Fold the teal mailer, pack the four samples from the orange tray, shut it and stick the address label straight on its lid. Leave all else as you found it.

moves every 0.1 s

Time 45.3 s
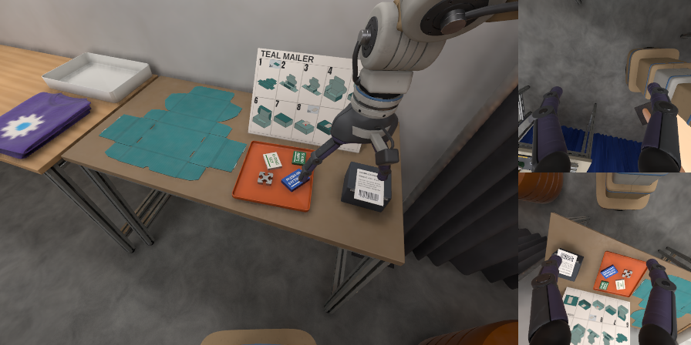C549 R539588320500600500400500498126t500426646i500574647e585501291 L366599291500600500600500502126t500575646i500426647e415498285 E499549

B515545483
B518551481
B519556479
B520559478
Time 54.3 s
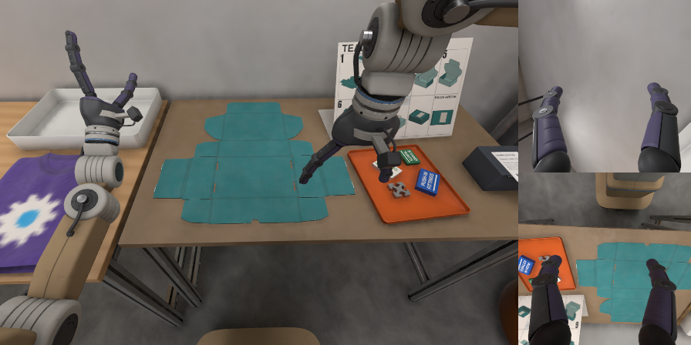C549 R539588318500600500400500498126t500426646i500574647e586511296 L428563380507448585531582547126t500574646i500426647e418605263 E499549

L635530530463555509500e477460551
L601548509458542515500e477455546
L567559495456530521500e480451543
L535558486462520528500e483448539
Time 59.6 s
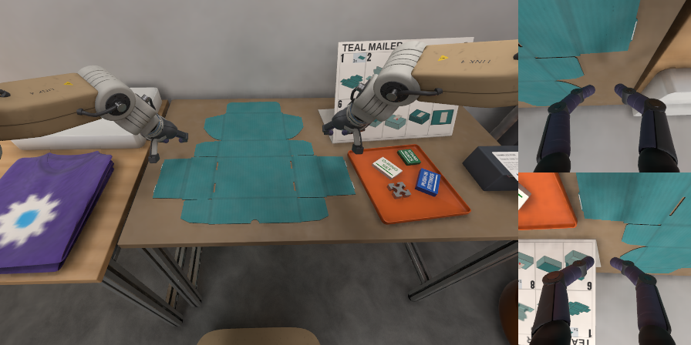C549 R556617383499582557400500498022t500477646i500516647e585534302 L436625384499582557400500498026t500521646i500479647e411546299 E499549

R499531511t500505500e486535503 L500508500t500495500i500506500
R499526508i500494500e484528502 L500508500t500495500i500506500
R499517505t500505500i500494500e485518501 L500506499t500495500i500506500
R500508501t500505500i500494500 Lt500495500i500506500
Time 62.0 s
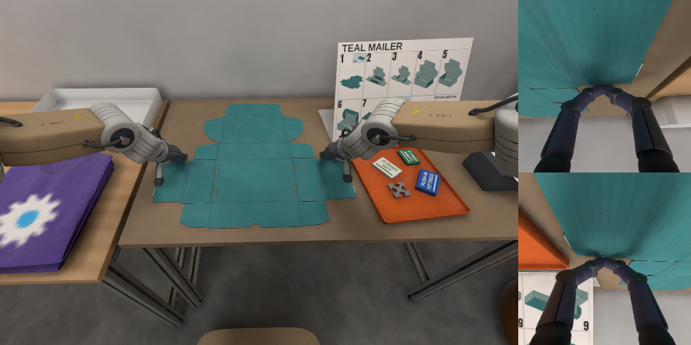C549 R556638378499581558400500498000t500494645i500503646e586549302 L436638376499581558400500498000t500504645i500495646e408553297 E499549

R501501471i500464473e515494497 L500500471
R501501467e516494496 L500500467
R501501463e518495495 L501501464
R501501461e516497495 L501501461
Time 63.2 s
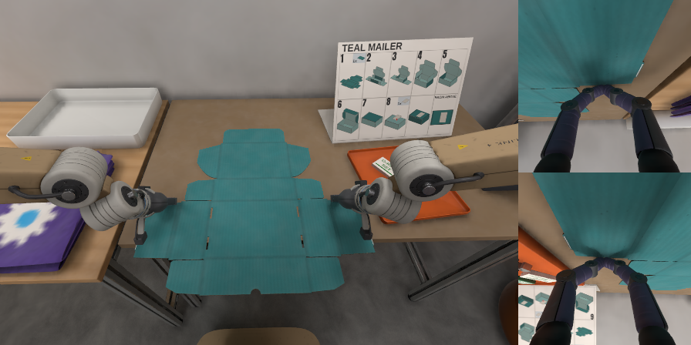C549 R557638340499582558400500498000t500494645i500503646e602545297 L437638338499581558400500498000t500504645i500495646e390551289 E499549

R501501485 L500501485
L500501490
R501501495
hold
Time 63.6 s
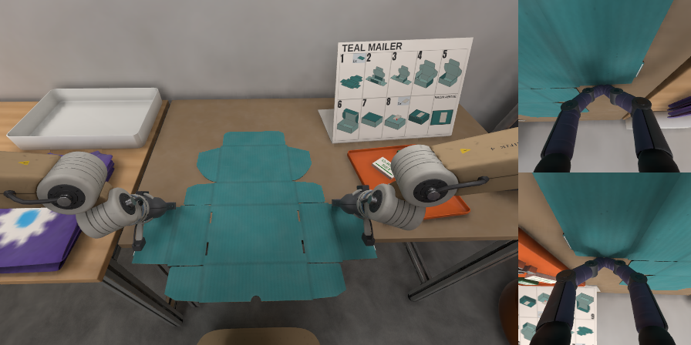C549 R557638337499582558400500498000t500494645i500503646e603546297 L437638335499581558400500498000t500504645i500495646e389552289 E499549

hold
R500501498
R500497498e509512493 L500496497500501500500e494510492
R499488498e518521485 L500488498e489517484
R500479499e519520480 L500478499e490515481
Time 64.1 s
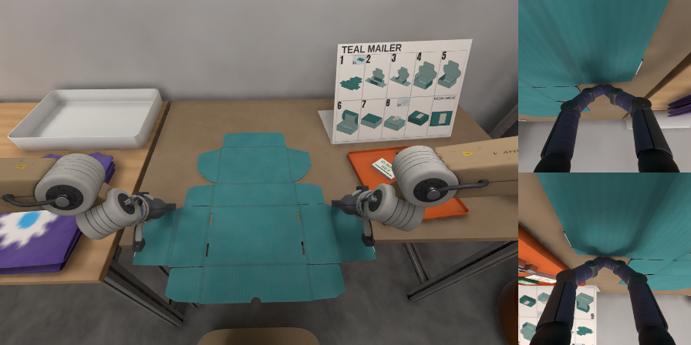C549 R557638337499582557400500498000t500494645i500503646e606551294 L437638334499582558400500498000t500504645i500495646e387556285 E499549

R501475499501500500500e514514480 L499475499e495510482
R501478499e509512481 L499477499e498509484
R501484499e506515483 L500484499e500512485
Re503519485 L500492499e502516487
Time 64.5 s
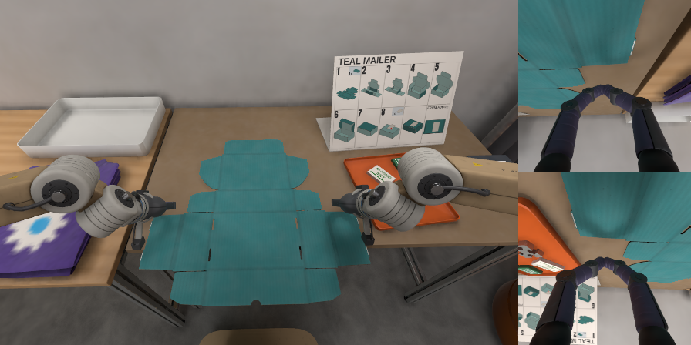C549 R557638338499582557400500498000t500494645i500503646e610567287 L437638335499582557400500498000t500504645i500495646e385570279 E499549

Le502512492
hold
L500498499
hold
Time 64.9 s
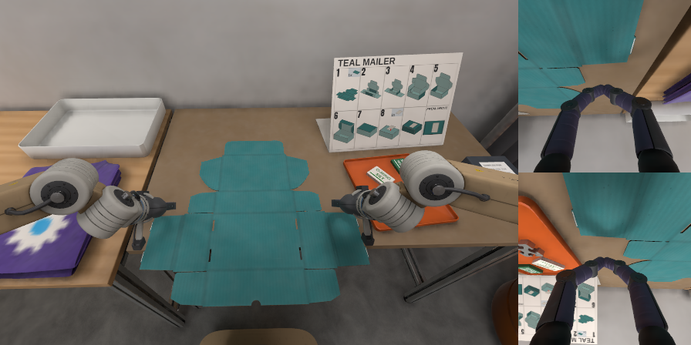C549 R557639338499582558400500498000t500494645i500503646e611570285 L437639335499582558400500498000t500504645i500495646e385574277 E499549

R497498498499500500500t500524485i500465474 L502498497500503500500t500476485i500537474
R486498495496500500500t500517490i500474483 L508497490499517498500t500483490i500527483
R474498492493500500500t500503498i500495496e470498521 L513495484498532497500t500498498i500507495
R464498489490500500500t500490501i500512500e459490528 L515494482498539495500t500508501i500494500
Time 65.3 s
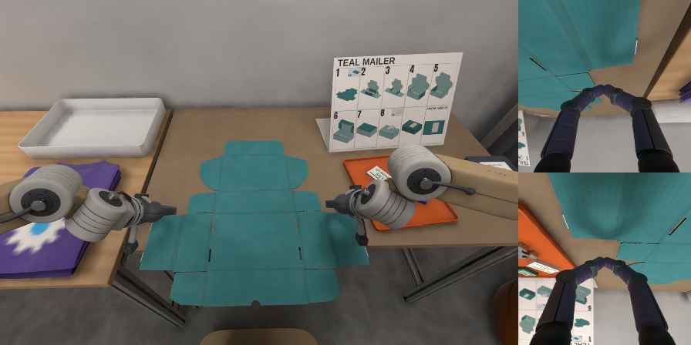C549 R551639336498585553400499498000t500493645i500504646e604570289 L440638332514583554402502521000t500505645i500494646e379571272 E499549

R459499488488500499500t500493501i500510501e452482530 L517494482498540494500t500508501i500493500
R453499486486501499500t500485501i500518501e445477529 L519494482498541494500t500509501i500491501
R450499485484501499500t500494500i500508501e441473525 L520494481499542495500t500507500i500492500
R451499485485500499500t500486500i500515500e444472518 L521495478501540496500t500506500i500493500
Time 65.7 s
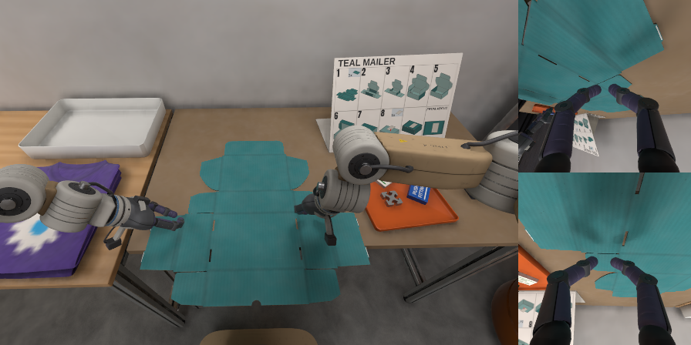C549 R533639330499593536400500498021t500480646i500518647e583562301 L449636324546582535430509571013t500515646i500486647e374567268 E499549

R452499486485500500500t500495500i500506500e445474511 L524496472505540498500t500506500i500494500
R457499487487500500500t500487500i500513500e451477505 L530499462514536500500t500505500i500494500
R464502489489500500500t500492500e457484500 L536502453523532501500t500506500i500493500
R475509491492500501500e468492498 L539504445529527501500t500505500i500494500
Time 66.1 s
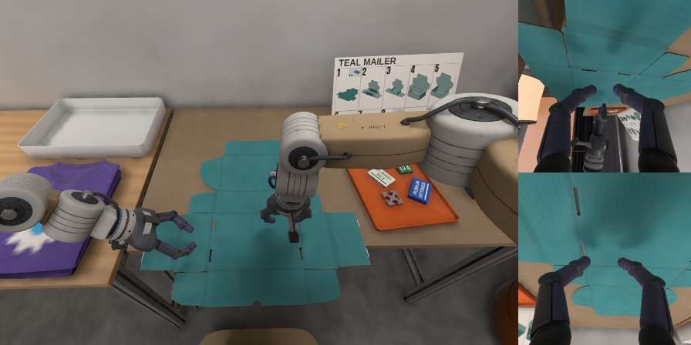C549 R515640325500598518400501499045t500468646i500530647e562552303 L461636309560577521475493597026t500522646i500479646e374568266 E499549

R485514495495500501500e478499497 L540504444532524501500t500506500i500493500
R495515498 L538504447531521501500t500505500
R500513499i500501500 L535505451529519501500t500506500i500494500
R501511499 L528510461524515500500t500504500
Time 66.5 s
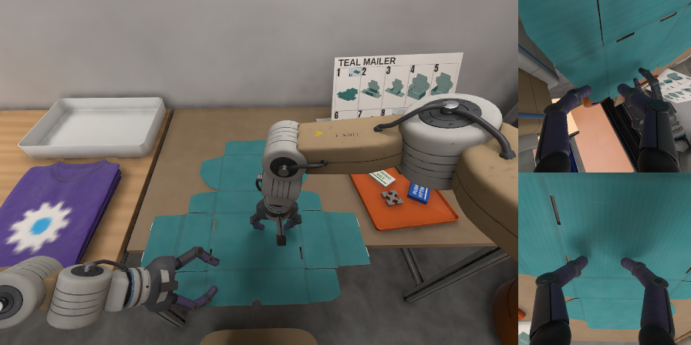C549 R510646324500599514400500499050t500466646i500533647e557553302 L477638288567567532506452587040t500529646i500472646e374581254 E499549

R501510498 L523517470520511500500
R501506499 L516524484513506500500
L510527497
L509520508
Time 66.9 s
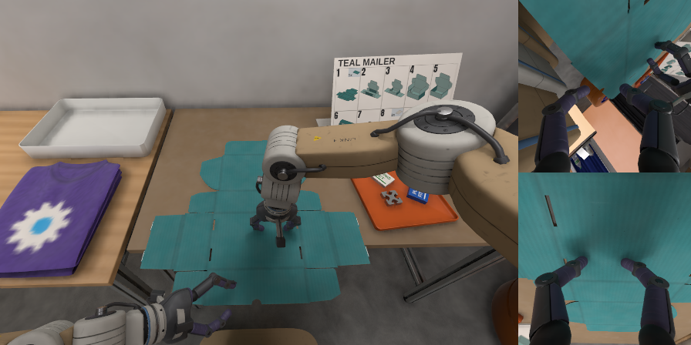C549 R510648325500599514400500499050t500466646i500533646e556555303 L484647281571560537515436575045t500531646i500470646e380591246 E499549

L511511513500500500500
Ri500502501 L512505514
L510502512
L506500507
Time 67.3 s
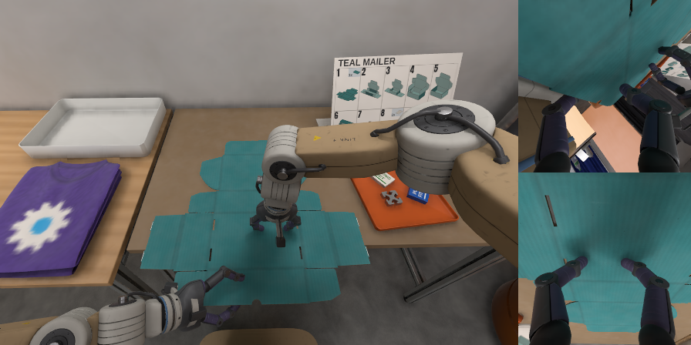C549 R510648325500599514400500499050t500466646i500533646e556555303 L488651287571560537515436575045t500531646i500470646e384594250 E499549

L502499502
hold
Ri500502502
hold
hold
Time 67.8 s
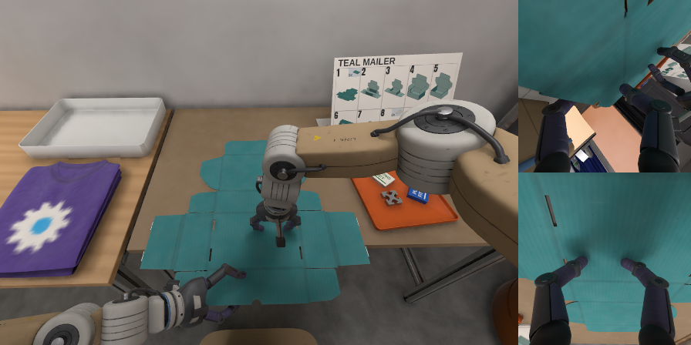C549 R510648325499599514400500498050t500466646i500533646e556555303 L488651287571560537515436575045t500531646i500470646e384594250 E499549

Ri500503502 L501499500
Rt500500501
L502499500
Ri500504502
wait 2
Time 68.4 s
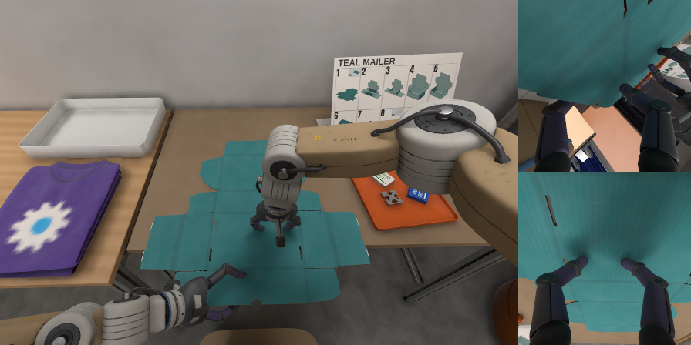C549 R510648325499599514400500498050t500466646i500532647e556555303 L488651288571560537515436575045t500531646i500470646e385594250 E499549

L501494499
Ri500505501 L501486499
L500478500
L500475502
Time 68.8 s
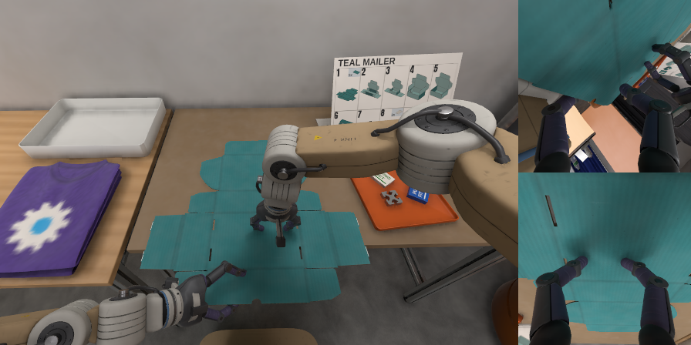C549 R510648325499599514400500498050t500466646i500533647e556555303 L488648288571560537515436575046t500531646i500469647e383593251 E499549

L501475506i500502500
Rt500499500 L501476510
Ri500505502 L501478515i500508499
L501481519i500511498
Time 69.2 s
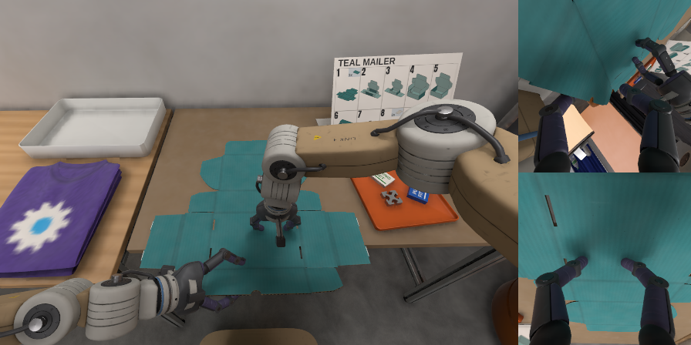C549 R510648325500599514400500499050t500466646i500533646e556554303 L488637292571560537515436575053t500531646i500461648e382589256 E499549

L501484523i500513498e501485522
Ri500506502 L501488525i500515498e502486521
L500493527i500515498
L500498527i500515498
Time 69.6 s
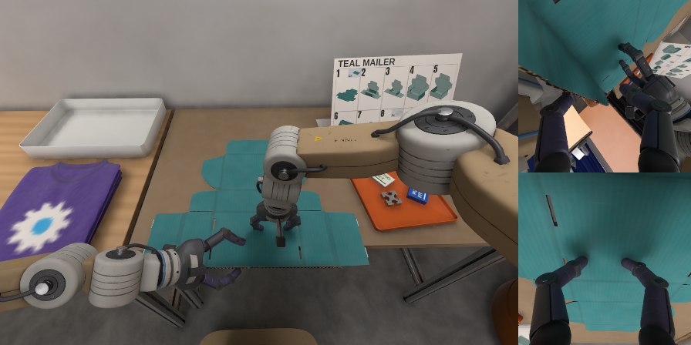C549 R510649325499599514400499499050t500466646i500533647e556555303 L488633301571560536515436576047t500531646i500467646e383585264 E499549

L500503527i500512498
L500507526
L500509523
Ri500505501 L500509518
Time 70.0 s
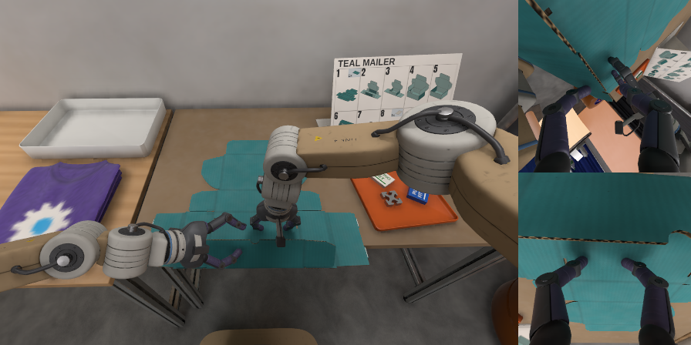C549 R510648325499599514400499499050t500466646i500533647e556555303 L488636311571560536515436576042t500531646i500472646e385584268 E499549

Rt500499500 L500507512
Li500504500
Ri500505501 L500499499i500502501
L500494490i500501501
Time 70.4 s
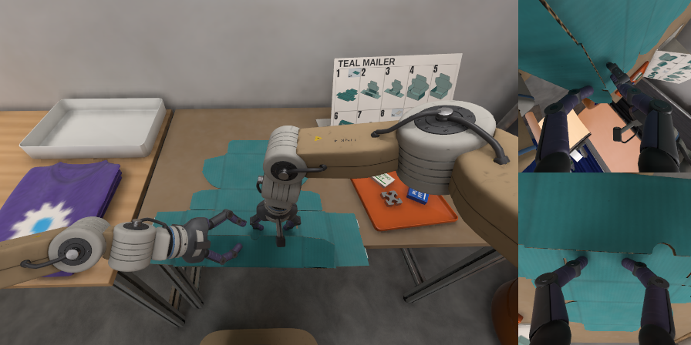C549 R510649325499599514400499499051t500466646i500534646e556555303 L488637313571560536515437576039t500531646i500476645e386584268 E499549

L500494486493498499500i500499501
L499497488482496496500i500497501
L499502493473495494500i500495501
L498505495468494493500t500498500i500497501
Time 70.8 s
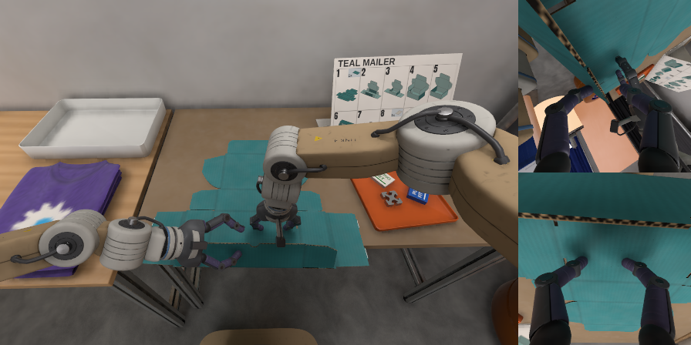C549 R510649325499599514400499499051t500466646i500534646e556555302 L488636308573563526508454589041t500531646i500474646e385582270 E499549

L498505496468494493500
L498505494470494494500t500499500i500500501
Rt500498501 L499504491478496496500t500495500
Ri500504502 L500502488489498498500t500494500i500501500
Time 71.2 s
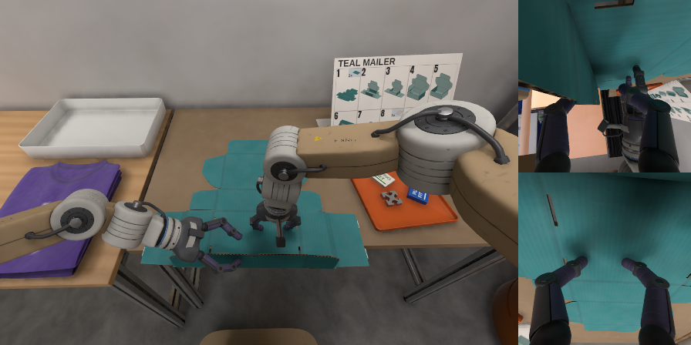C549 R510649325499599514400499499051t500466646i500534646e556555302 L487638305578563506498493600042t500529646i500471647e387581272 E499549

L501500486t500488500
L501498486499500500500t500498499i500507498
L501497487t500492497i500519495
L501498489t500484493i500533488
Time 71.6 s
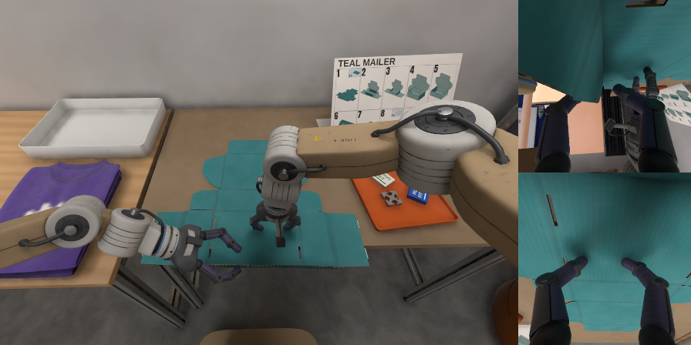C549 R510648325499599514400499499051t500466646i500534647e556555302 L487638300578562504498496600027t500521645i500477646e385581270 E499549

L501498492t500475488i500539480
Lt500481491i500529484
Lt500483492i500524487
L500498499
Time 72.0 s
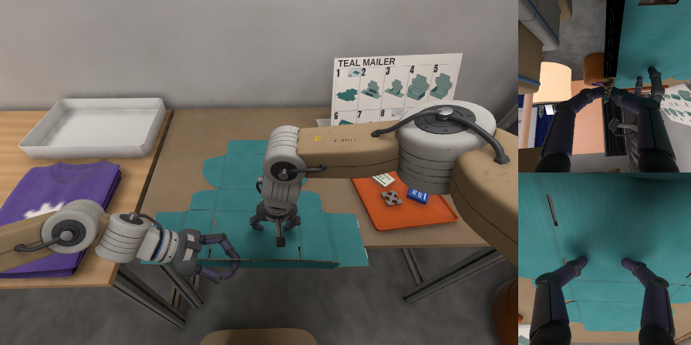C549 R510648325499599514400499499051t500466646i500534647e556555302 L487638298578563504498496600000t500509641i500495640e385582270 E499549

Lt500483492
Rt500499501 Lt500482491i500525485
Lt500481490i500526484
R502497496
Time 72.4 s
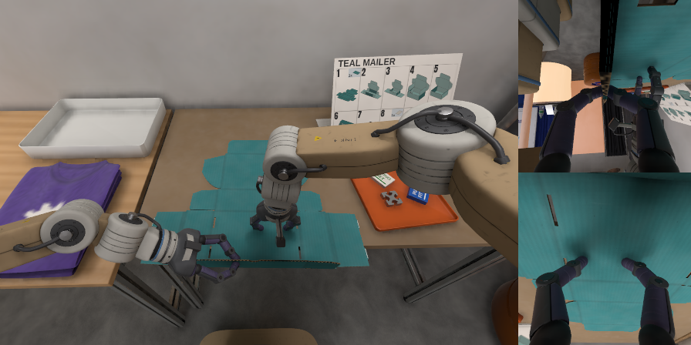C549 R510648325499599514400499499051t500466646i500534647e556555302 L487637298578562504498496600000t500508642i500494642e385582270 E499549

R502484497i500504501
R506472501500500503500i500502500 Li500528483
R514466505501500508500t500501499i500498499
R528472512502501517500i500496499
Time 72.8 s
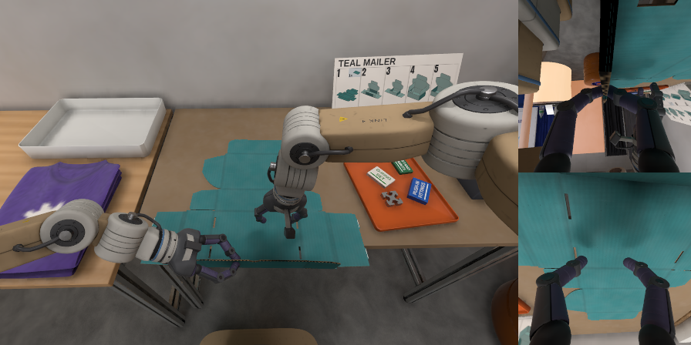C549 R514637326491598515400491499054t500466647i500536647e565550304 L487637298578562504498496600000t500508642i500495642e385581269 E499549

R542481519503502527500t500503499i500498499
R552489523504503535500t500504499i500495499
R556491525505504538500t500511498i500485497e608521451
R554493526506504537500t500504500i500493499
